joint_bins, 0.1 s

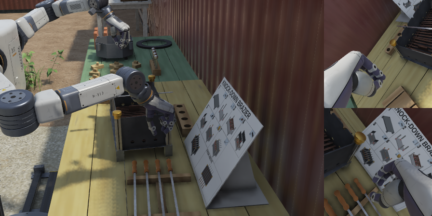R joints 77 62 -73 91 81 -58 6, 623 -332 171, 0 1 -100, 92 38 0, 21, tips 15 28 125, 24 65 125, 6 65 125, -9 40 66, -21 39 59. L joints 119 73 -103 112 94 -64 16, 520 302 293, 0 0 -100, -91 42 0, 0, tips 14 -43 121, 23 -49 125, 5 -50 125, -10 -42 60, -21 -40 55. Torso joints 653. Base. Camera 501 -1454 732, 11 91 -39, 99 -12 -2

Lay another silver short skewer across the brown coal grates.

125 129 128 121 122 130 134 57 128 128 128 128 128 128 128 128 128 128 128 128 128 128 128 128 128 128 128 128 128 128 0 128 128 128 128 128 128 128 128 128 128 128 128 128 128 128 128 128 128 128
